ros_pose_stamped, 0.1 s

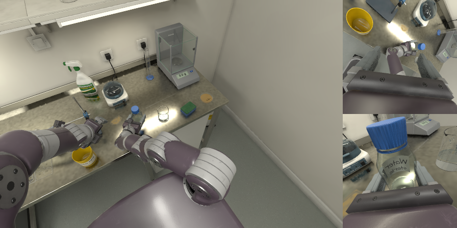R 626 -163 48, 69 -69 -21, -71 -71 1, 69. L 460 56 302, 55 -18 -82, 35 -84 41, 94. Camera 6 -37 908, 50 -30 -82, -51 -86 0
right_pose: {position: {x: 0.6257, y: -0.1633, z: 0.0480}, orientation: {x: 0.719, y: -0.293, z: 0.580, w: 0.245}}
right_gripper: {position: 0.0694}
left_pose: {position: {x: 0.4597, y: 0.0561, z: 0.3021}, orientation: {x: 0.925, y: 0.232, z: 0.255, w: 0.159}}
left_gripper: {position: 0.0939}

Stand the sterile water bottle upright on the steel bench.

right_pose: {position: {x: 0.6260, y: -0.1624, z: 0.0477}, orientation: {x: 0.719, y: -0.293, z: 0.581, w: 0.245}}
right_gripper: {position: 0.0940}
left_pose: {position: {x: 0.4594, y: 0.0563, z: 0.3023}, orientation: {x: 0.925, y: 0.232, z: 0.255, w: 0.159}}
